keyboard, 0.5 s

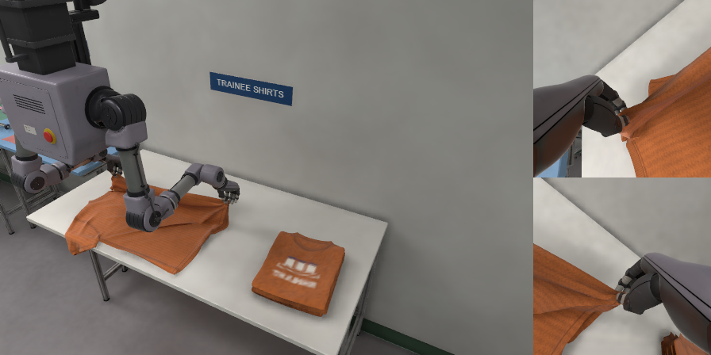R -157 967 1337, 0 100 0, 46 0 89, 0, tips 14 45 121, 21 58 125, 5 59 125, -11 53 122, -30 54 109. L -713 993 1573, -1 100 -3, -46 -3 -89, 0, tips 16 -44 122, 22 -60 126, 5 -59 125, -11 -53 122, -29 -54 110. Base. Camera 1900, 1 53 85, 100 -2 0

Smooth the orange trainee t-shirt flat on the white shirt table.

R> a12 f12 s8 L> a11 f45 s23 k1 x1
